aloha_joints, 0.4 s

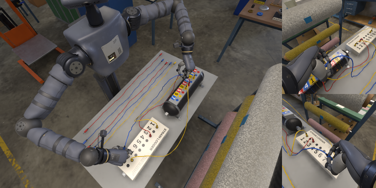R joints 13 74 -24 103 98 -53 -2, 454 -340 185, -23 35 -91, 93 35 -10, 1, tips 17 35 106, 19 57 108, 6 45 63, -10 43 56, -22 42 51. L joints 78 71 -85 121 84 -47 39, 461 191 272, -21 -36 -91, -94 33 8, 1, tips 18 -35 106, 19 -57 107, 7 -45 63, -10 -42 56, -22 -42 51. Torso joints 818. Base. Camera 661 -359 978, -38 37 -85, 78 63 -8
[1.359, 1.247, -1.484, 2.112, 1.466, -0.826, 0.688, 0.01, 0.018, -0.035, 0.106, 0.019, -0.057, 0.107, 0.007, -0.045, 0.063, -0.010, -0.042, 0.056, -0.022, -0.042, 0.051, 0.225, 1.298, -0.419, 1.799, 1.713, -0.924, -0.042, 0.01, 0.017, 0.035, 0.106, 0.019, 0.057, 0.108, 0.006, 0.045, 0.063, -0.010, 0.043, 0.056, -0.022, 0.042, 0.051, 0.818, 0.000, 0.000, 0.000]

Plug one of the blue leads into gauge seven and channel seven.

[1.249, 1.048, -1.423, 1.930, 1.749, -0.686, 0.493, 0.01, 0.018, -0.040, 0.104, 0.020, -0.051, 0.104, 0.007, -0.045, 0.063, -0.011, -0.043, 0.055, -0.021, -0.041, 0.051, 0.360, 1.065, -0.428, 1.504, 1.927, -1.178, -0.292, 0.00, 0.018, 0.040, 0.103, 0.020, 0.052, 0.104, 0.006, 0.045, 0.063, -0.010, 0.043, 0.056, -0.021, 0.042, 0.052, 0.818, 0.000, 0.000, 0.000]
